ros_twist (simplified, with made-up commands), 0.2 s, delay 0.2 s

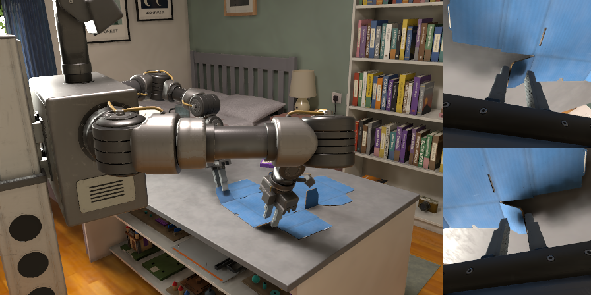R 499 -132 653, -1 34 -94, 3 -94 -34, 26. L 491 141 652, 1 -34 -94, 3 -94 34, 26. Base. Camera -112 -973 1209, 45 83 -31, 87 -49 -3

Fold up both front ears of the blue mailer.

right_twist: {linear: {x: 0.000, y: 0.122, z: 0.022}, angular: {x: 0.00, y: 0.00, z: 0.00}}
right_gripper: {position: 0.026}
left_twist: {linear: {x: 0.004, y: -0.120, z: 0.021}, angular: {x: 0.00, y: 0.00, z: 0.00}}
left_gripper: {position: 0.026}
cmd_vel: {linear: {x: 0.000, y: 0.000}, angular: {z: 0.00}}
